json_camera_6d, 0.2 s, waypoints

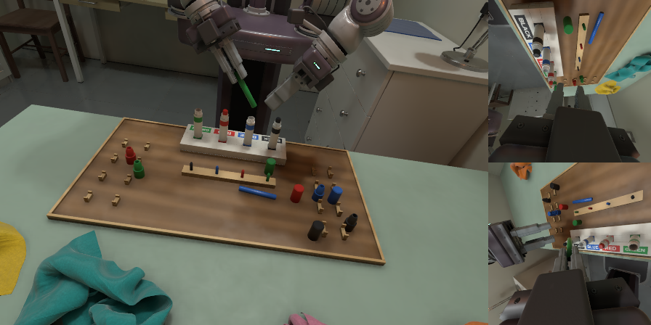R -14 -187 577, 48 80 35, -86 35 37, 11. L 62 -129 562, -69 57 45, -20 45 -87, 25. Base. Camera 465, 12 -74 -66
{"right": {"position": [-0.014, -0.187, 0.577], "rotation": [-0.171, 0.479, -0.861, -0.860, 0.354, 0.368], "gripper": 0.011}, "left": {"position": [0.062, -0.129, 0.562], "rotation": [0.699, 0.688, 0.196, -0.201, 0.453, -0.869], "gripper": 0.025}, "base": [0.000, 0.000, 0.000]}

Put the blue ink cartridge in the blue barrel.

{"right": {"position": [-0.062, -0.203, 0.594], "rotation": [0.116, 0.587, -0.801, -0.990, 0.134, -0.045], "gripper": 0.000}, "left": {"position": [0.059, -0.034, 0.569], "rotation": [0.897, 0.440, 0.042, -0.235, 0.555, -0.798], "gripper": 0.025}, "base": [0.001, -0.001, 0.001]}
